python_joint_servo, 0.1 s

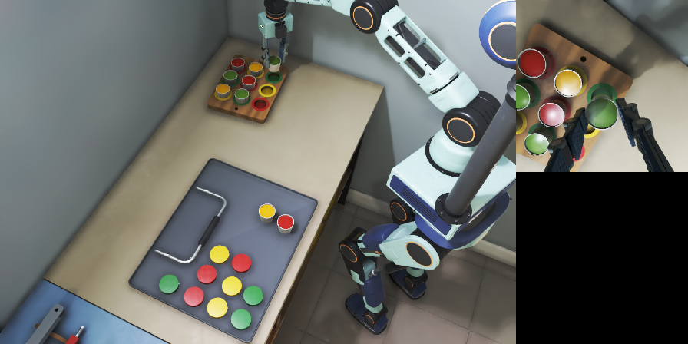R joints -7 62 -1 51 1 67 20, 696 74 889, 0 0 -100, -24 -97 0, 46. Torso joints 358. Base. Camera -281 912 2072, 45 -35 -82, -62 -79 0
arm.servo_j([-0.123, 1.082, -0.024, 0.884, 0.019, 1.176, 0.343])
arm.gripper.move(0.046)
torso.move(0.358)
base.move(0.000, 0.000, 0.000)

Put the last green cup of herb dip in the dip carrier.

arm.servo_j([-0.123, 1.095, -0.024, 0.886, 0.019, 1.161, 0.343])
arm.gripper.move(0.044)
